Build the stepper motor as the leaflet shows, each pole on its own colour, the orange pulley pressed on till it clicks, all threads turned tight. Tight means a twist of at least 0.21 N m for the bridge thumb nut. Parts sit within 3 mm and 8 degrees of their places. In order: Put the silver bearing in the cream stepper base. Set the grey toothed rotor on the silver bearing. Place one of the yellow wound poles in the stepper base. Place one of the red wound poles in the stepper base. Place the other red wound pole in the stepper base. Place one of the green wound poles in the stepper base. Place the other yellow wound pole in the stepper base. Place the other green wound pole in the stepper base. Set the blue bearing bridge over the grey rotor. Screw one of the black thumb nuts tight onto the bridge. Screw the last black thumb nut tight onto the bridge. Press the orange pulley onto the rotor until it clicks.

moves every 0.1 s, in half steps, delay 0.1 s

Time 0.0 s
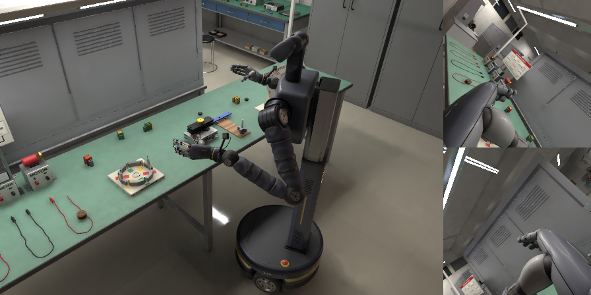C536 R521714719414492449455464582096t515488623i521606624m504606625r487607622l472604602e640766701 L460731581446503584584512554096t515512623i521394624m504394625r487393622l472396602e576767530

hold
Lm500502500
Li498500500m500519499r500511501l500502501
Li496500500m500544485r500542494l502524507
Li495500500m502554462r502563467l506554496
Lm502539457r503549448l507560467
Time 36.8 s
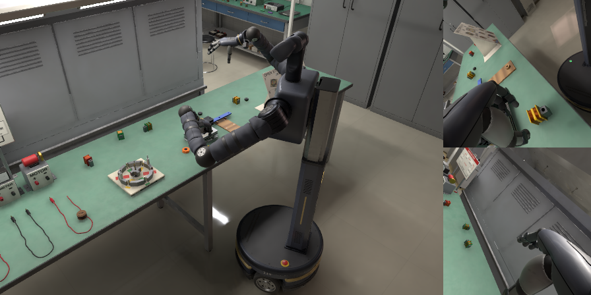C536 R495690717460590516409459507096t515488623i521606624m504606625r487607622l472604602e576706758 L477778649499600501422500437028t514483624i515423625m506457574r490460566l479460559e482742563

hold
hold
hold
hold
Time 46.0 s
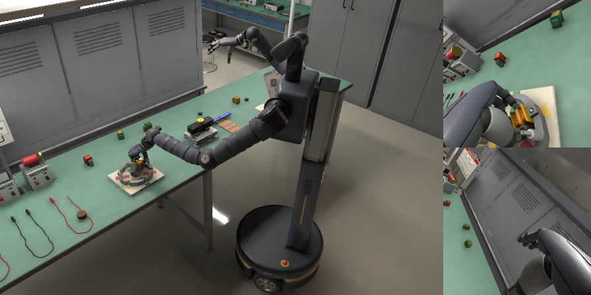C536 R495690717460590516409459507096t515488623i521606624m504606625r487607622l472604602e576706758 L394791613500600500597500475020t514477624i515430625m506455562r490457556l478458551e485747564

L500488498i500497500m500502507r500501503l500501503
L500472500i500499500m500501508r500502506l500502506
L500458500t501500500m500500506r500501504
L500452500m500500504r500500504l500500503
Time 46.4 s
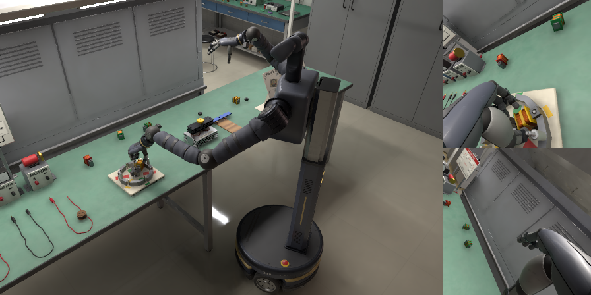C536 R495690717460590516409459507096t515488623i521606624m504606625r487607622l472604602e576706758 L393785613500600500597500475023t515480624i515427625m506457571r490459562l478461557e484746563

L504452498r500500502l501500502
L518456488504500510500m500500502r500500502
L536460478506502520500r500500502e532522430
L554460466506504528500r500500502l500500501
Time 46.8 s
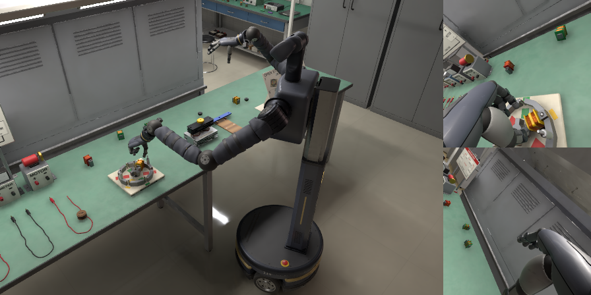C536 R495690717460590516409459507096t515488623i521606624m504606625r487607622l472604602e576706758 L397776611492600502597508475022t515480624i515427625m506457574r490459565l479461559e487747555

L562454464504508532500r500501501
L566454466502510532500
L566456468502512530500
L562460472500514528500
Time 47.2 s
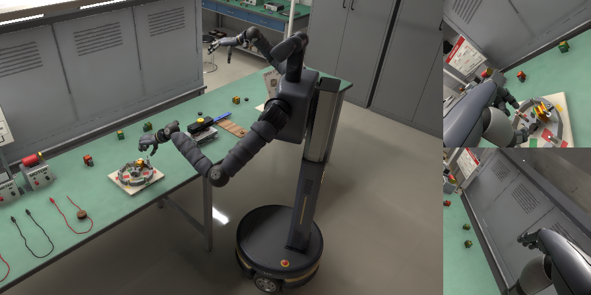C536 R495690717460590516409459507096t515488623i521606624m504606625r487607622l472604602e576706758 L410765603468595506590532469022t515480624i515427625m506457574r490460566l478461559e499751535

L554464476498516526500
L544470482498514520500
L532478488496510512500
L518490494498506506500
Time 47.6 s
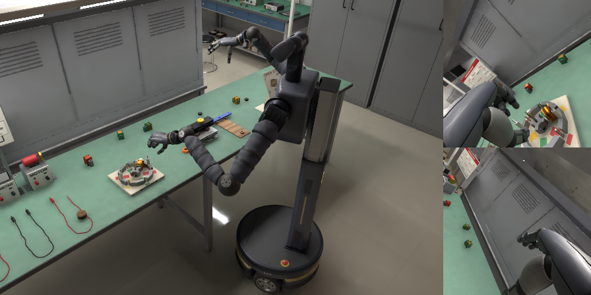C536 R495690717460590516409459507096t515488623i521606624m504606625r487607622l472604602e576706758 L420758599455589508580545460022t515480624i515427625m506457574r490460566l478461559e508748523

hold
hold
hold
hold
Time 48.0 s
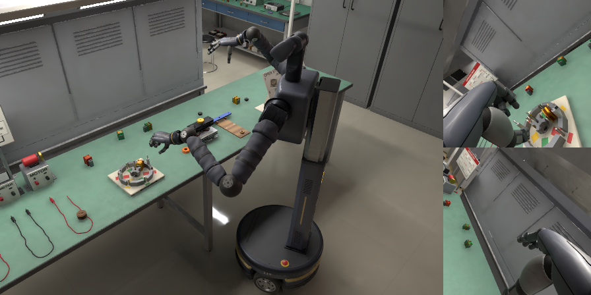C536 R495690717460590516409459507096t515488623i521606624m504606625r487607622l472604602e576706758 L420758599454588509579545459022t515480624i515427625m506457574r490460566l478461559e509748522

L500498500
B500500502
B500500508
B500500516
B500500525
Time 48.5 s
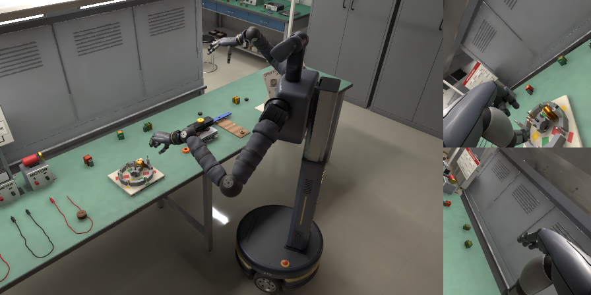C536 R494690716460590515409459506096t515488623i521606624m504606625r487607622l472604602e573706758 L421758596454588508580545460022t515480624i515427625m506457574r490460566l478461559e511748520

R498500496 B500500534
L500500496 B500500542
B500500548
B500500554
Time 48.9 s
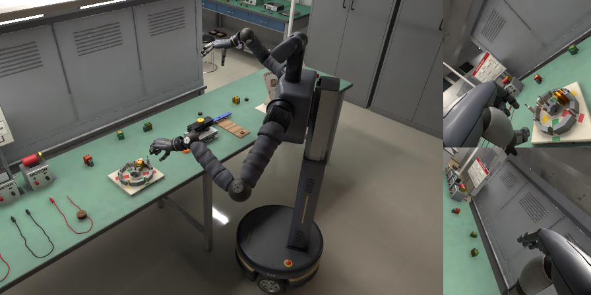C536 R483690704458590511409459496096t515488623i521606624m504606625r487607622l472604602e556706754 L424758577453588503584545469022t515480624i515427625m506457574r490460566l478461559e523748511

B500500560
B500500566
R500500498 L500500498 B500500571
B500500575
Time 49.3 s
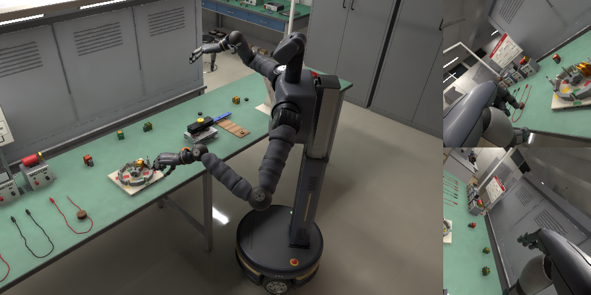C536 R471690685457590504411459481096t515488623i521606624m504606625r487607622l472604602e536706748 L433758551453588495588545483022t515480624i515427625m506457574r490460566l478461559e540748503

R500498498 L502500498 B500500578
B500500580
B500500581
B500500581
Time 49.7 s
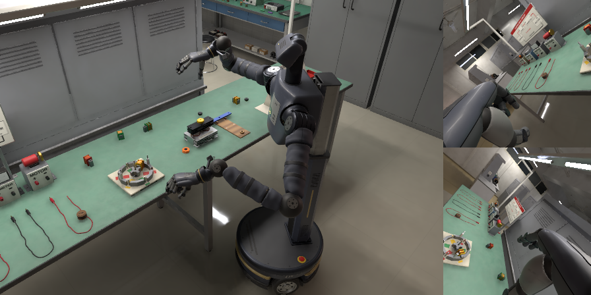C536 R457690651458590492419459458096t515488623i521606624m504606625r487607622l472604602e500706726 L457758511456588483589545507022t515480624i515427625m506457574r490460566l478461559e577748493

B500500581
B500500579
R502500500 B500500577
B500500574
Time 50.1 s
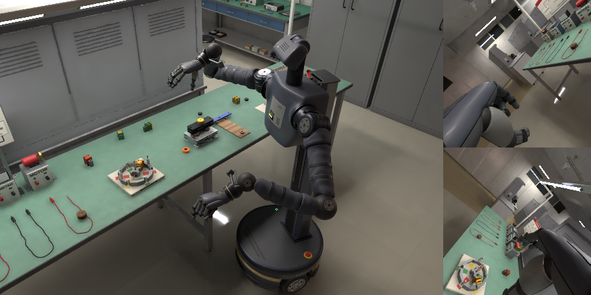C536 R453690618461590482432459440096t515488623i521606624m504606625r487607622l472604602e477706701 L487758482462588473585545529022t515480624i515427625m506457574r490460566l478461559e607748493

B500500570
B500500564
B500500559
B500500553
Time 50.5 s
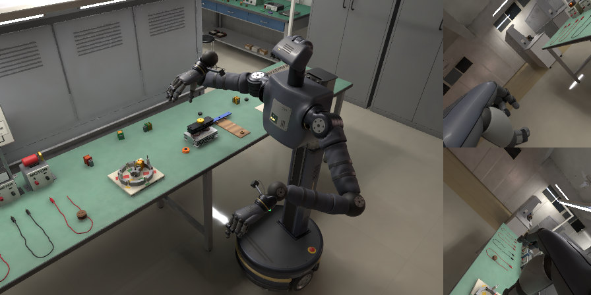C536 R457690589466590475446459427096t515488623i521606624m504606625r487607622l472604602e463706677 L518758464468588466577545546022t515480624i515427625m506457574r490460566l478461559e632748499

R500500502 L498500502 B500500546
B500500538
R498500502 B500500531
B500500523
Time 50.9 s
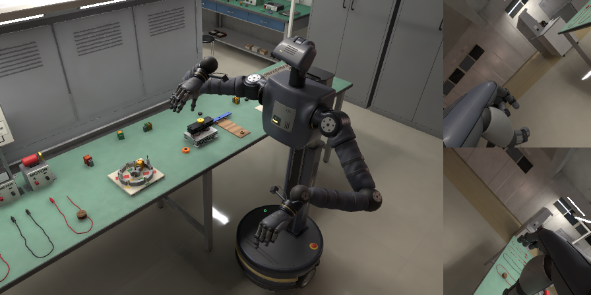C536 R462690572469590470456459420096t515488623i521606624m504606625r487607622l472604602e457706661 L539758456473588462570545555022t515480624i515427625m506457574r490460566l478461559e646748506

R498500504 B500500514
L496500500 B500500506
B498500501
B493500500
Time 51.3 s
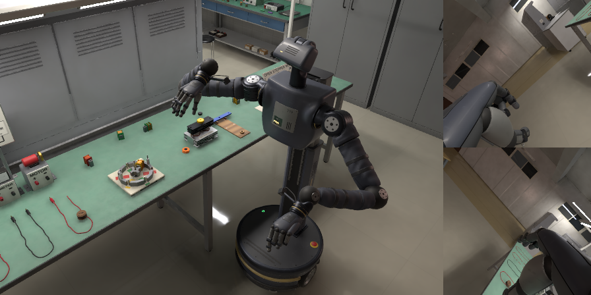C536 R464690567470590469459459418096t515488623i521606624m504606625r487607622l472604602e456706658 L545758454475588461568545558022t515480624i515427625m506457574r490460566l478461559e649748507

L502498502 B487500500
B482500500
B477500499
B471500500
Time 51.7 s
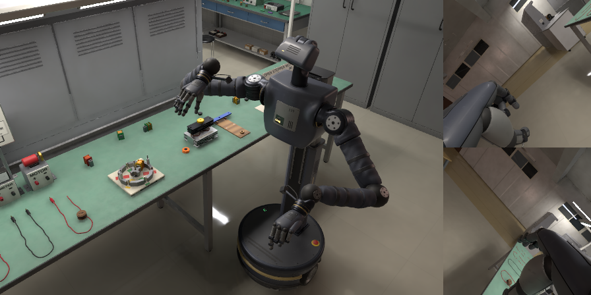C536 R467690571471590469459459418096t515488623i521606624m504606625r487607622l472604602e459706661 L549758457475588461568545558022t515480624i515427625m506457574r490460566l478461559e653748511

B466500500
B462500500
B457500500
B453500500
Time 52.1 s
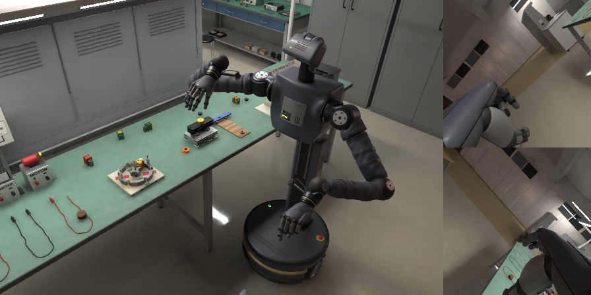C536 R479690583471590469459459419096t515488623i521606624m504606625r487607622l472604602e473706675 L560758470475588461568545558022t515480624i515427625m506457574r490460566l478461559e666748525

B449500500
B445500500
B441500500
B438500500
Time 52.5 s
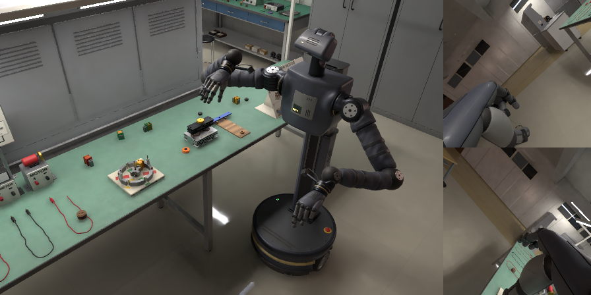C536 R495690600471590469459459418096t515488623i521606624m504606625r487607622l472604602e489706693 L576758486475588461568545558022t515480624i515427625m506457574r490460566l478461559e683748542

B436500501
B433500501
B431500500
B430500500
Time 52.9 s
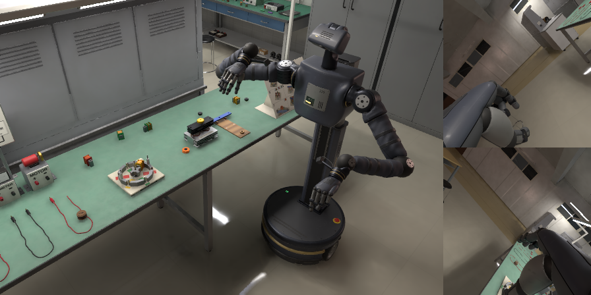C536 R515690620471590469459459418096t515488623i521606624m504606625r487607622l472604602e510706714 L597758507475588461568545558022t515480624i515427625m506457574r490460566l478461559e703748563

B429500500
B427500500
B426500500
B427500501
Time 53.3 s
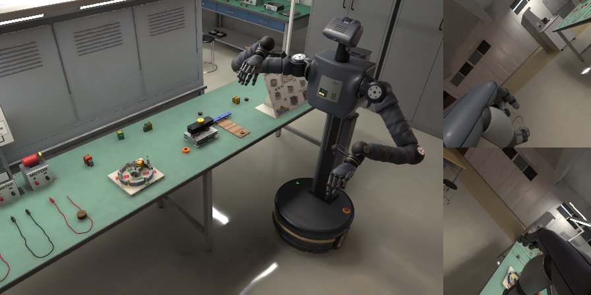C536 R537690643471590469459459418096t515488623i521606624m504606625r487607622l472604602e532706737 L619758530475588461568545558022t515480624i515427625m506457574r490460566l478461559e726748587

B428500501
B428500500
B429500500
B431500500
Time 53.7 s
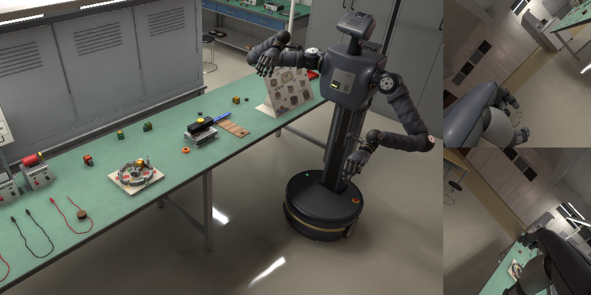C536 R560690666471590469460459418096t515488623i521606624m504606625r487607622l472604602e554706760 L641758553475588460568545558022t515480624i515427625m506457574r490460566l478461559e748748610

B433500500
B435500500
B438500501
B441500501
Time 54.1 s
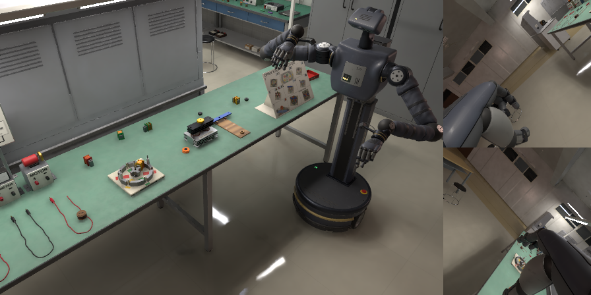C536 R580690688470590469460459418096t515488623i521606624m504606625r487607622l472604602e574706780 L662758575475588460568545558022t515480624i515427625m506457574r490460566l478461559e768748630

B445500500
B448500500
B452500500
B456500500
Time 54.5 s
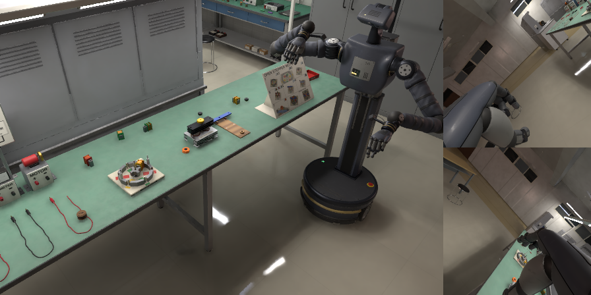C536 R597690705471590469460459418096t515488623i521606624m504606625r487607622l472604602e590706797 L679758592475588460567545558022t515480624i515427625m506457574r490460566l478461559e784748647

B461500500
B466500500
B471500500
B476500500
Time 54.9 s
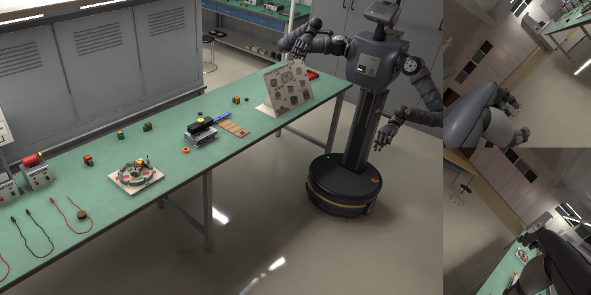C536 R609690717470590469460458418096t515488623i521606624m504606625r487607622l472604602e601706808 L690758604475588460567545558022t515480624i515427625m506457574r490460566l478461559e795748659

B481500500
B487500500
B492500500
B497500499
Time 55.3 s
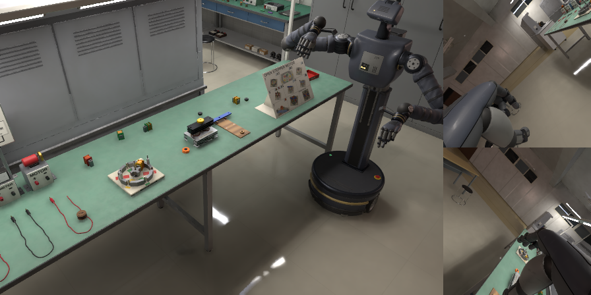C536 R614690722470590469460458418096t515488623i521606624m504606625r487607622l472604602e605706812 L695758609475588460567545558022t515480624i515427625m506457574r490460566l478461559e799748663

B500500491
B500500476
R498500502 L498500502 B500500459
R498498508 L496498504 B500500447
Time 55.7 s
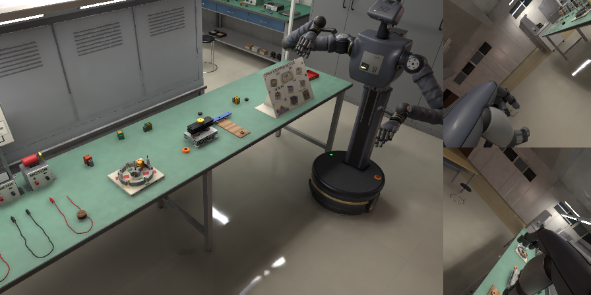C536 R612690728469590470456459420096t515488623i521606624m504606625r487607622l472604602e608706822 L688758611473588462570545555022t515480624i515427625m506457574r490460566l478461559e792748659

B500500438
B500500433
R500500500500502500500 L500500500 B500500431
R502500500 B500500434
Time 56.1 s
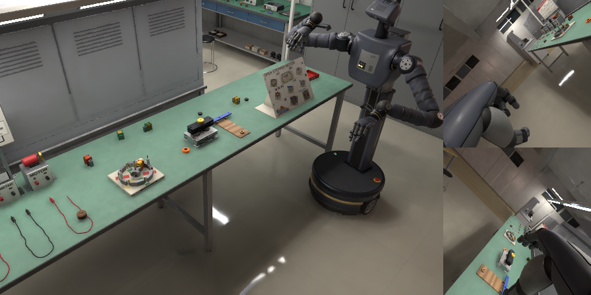C536 R605690751465590476443459429096t515488623i521606624m504606625r487607622l472604602e617706841 L661758623467588467578545543022t515480624i515427625m506457574r490460566l478461559e774748653

B500500441
B500500451
B500500464
L502500498 B500500479
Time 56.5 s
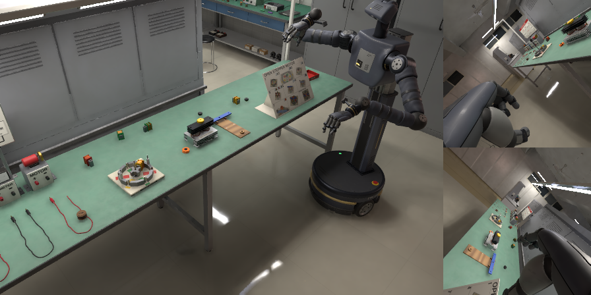C536 R603690776461590483431459441096t515488623i521606624m504606625r487607622l472604602e631706862 L635758640462588473585545528022t515480624i515427625m506457574r490460566l478461559e751748649

R500500496500498500500 L504500496
R500500494
hold
hold
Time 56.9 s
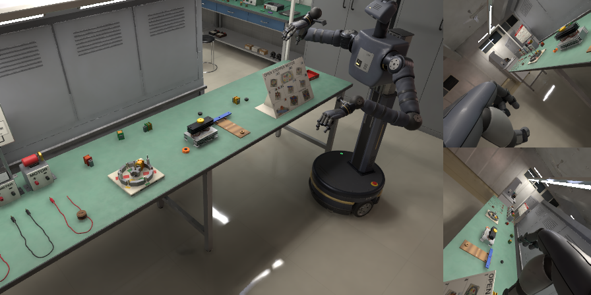C536 R603690781460590484429459443096t515488623i521606624m504606625r487607622l472604602e634706866 L630758644461588475586545524022t515480624i515427625m506457574r490460566l478461559e747748648

hold
hold
Ri499500500m500496500
Ri497500500m500476497r500484501l500495502
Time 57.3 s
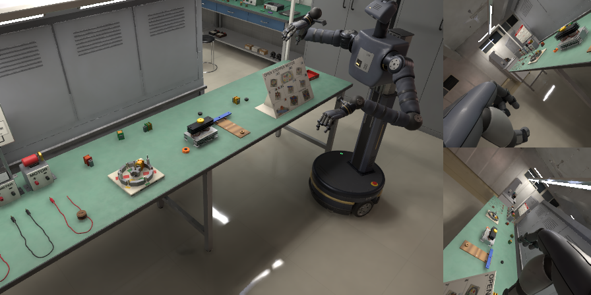C536 R603690780460590484429459443096t515488623i521606624m504606625r487607622l472604602e634706866 L630758644461588475586545525022t515480624i515427625m506457574r490460566l478461559e747748648

Ri496500500m501450480r500456492l502471507
Ri496500500m502447456r502439465l506443491
Ri497500500m502468458r503455448l507443463
Rm501489476l504470455
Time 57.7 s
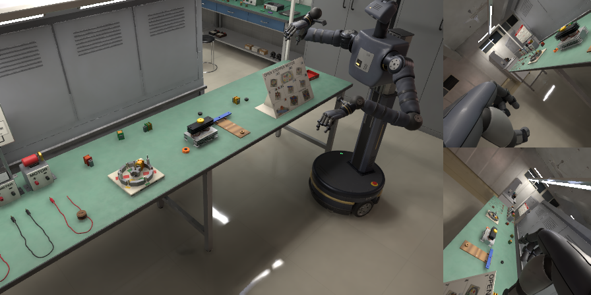C536 R603690780460590484429459443077t515488623i517605624m505554602r488558610l474569608e634706866 L630758643461588475586545525022t515480624i515427625m506457574r490460566l478461559e747748648

Rl500494469
Rm500499495l500500491
Rt500502501i500498501r500501496l501501496
R486502514t500510501i500489501
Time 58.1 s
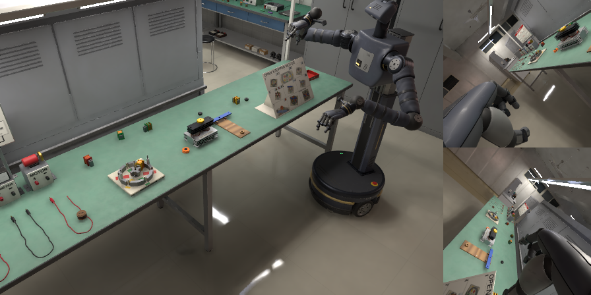C536 R603690780460590484429459443071t515488623i515604624m506543576r490539570l478538562e634706866 L630758643461588475586545525022t515480624i515427625m506457574r490460566l478461559e747748648

R470506532t500512501i500488501
R460518550504492500500t500513501i500488500
R456532562510480500500i500489500
R458542568516474500500i500488500
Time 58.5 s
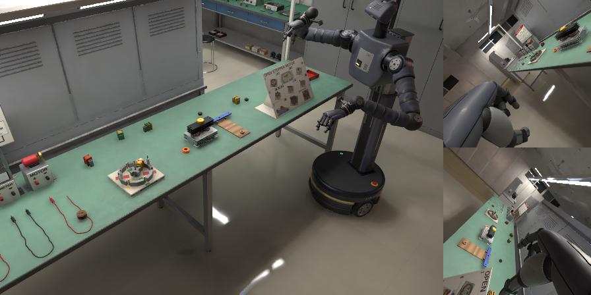C536 R597693788461591485432460439049t515503627i515589626m506543575r490540567l479539560e642708876 L630758643461588475586545525022t515480624i515427625m506457574r490460566l478461559e747748648

R464550568518470502500t500503498i500489500
R470558566520468502500t500508499i500495500
R474562566520468502500t500510500i500496500
R478568568520468502500t500511500
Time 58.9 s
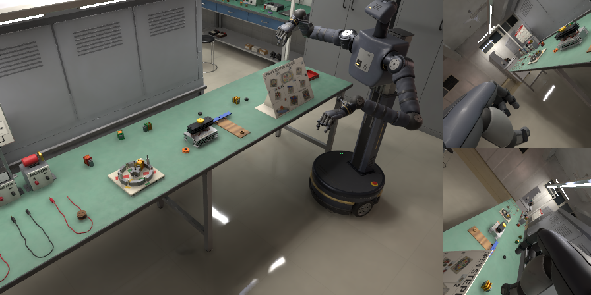C536 R589705803463592489448470420036t515509624i515577626m506543574r490540567l479539560e656707888 L630758644461588475586545524022t515480624i515427625m506457574r490460566l478461559e747748648

R482570568520468500500t500506500i500490499m500500499r500500499l500500499
R486572568518468498500t500499500i500499500m500501500l500499500
R488576570518466498500t500503500i500497500m500501500
R492580570518466496500t500502500i500504500m500500501
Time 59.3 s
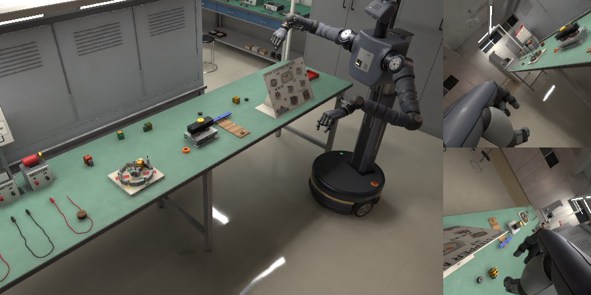C536 R586718817466594493466480408026t515516624i516571625m506544574r490540566l479539559e664704893 L630758644461588475586545524022t515480624i515427625m506457574r490460566l478461559e747748648

R496580570518466494500
R498580570518468494500
R502580570518468494500
R506580570516468494500
